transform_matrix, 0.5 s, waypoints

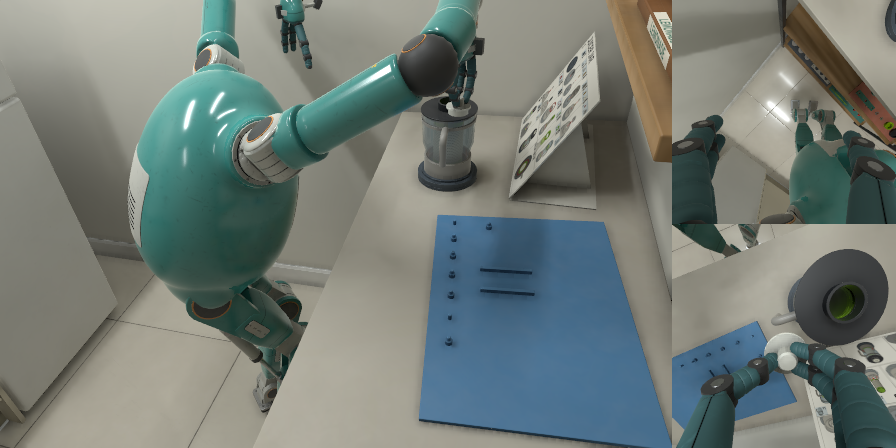R 494 -201 260, -1 -1 -100, 82 57 -2, 10, tips 0 -13 144, 12 15 146, -12 14 146. L 287 236 278, 0 0 -100, 0 -100 0, 126, tips 0 75 145, 12 -74 147, -12 -74 147. Base. Camera -142 -1112 767, 27 75 -60, 91 -40 -9
right matrix: -0.569 0.822 -0.014 0.494 0.822 0.569 -0.006 -0.201 0.003 -0.015 -1.000 0.260; gripper: 0.010; thumb: 0.000 -0.013 0.144; index: 0.012 0.015 0.146; middle: -0.012 0.014 0.146
left matrix: 1.000 0.001 0.000 0.287 0.001 -1.000 0.000 0.236 0.000 0.000 -1.000 0.278; gripper: 0.126; thumb: 0.000 0.075 0.145; index: 0.012 -0.074 0.147; middle: -0.012 -0.074 0.147
base: 0.000 0.000 0.000

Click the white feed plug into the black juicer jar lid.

right matrix: -0.570 0.822 -0.010 0.529 0.822 0.570 -0.002 -0.114 0.004 -0.010 -1.000 0.264; gripper: 0.000; thumb: 0.000 0.014 0.129; index: 0.012 -0.008 0.136; middle: -0.012 -0.008 0.136
left matrix: 1.000 0.001 0.000 0.287 0.001 -1.000 -0.001 0.236 0.000 0.001 -1.000 0.278
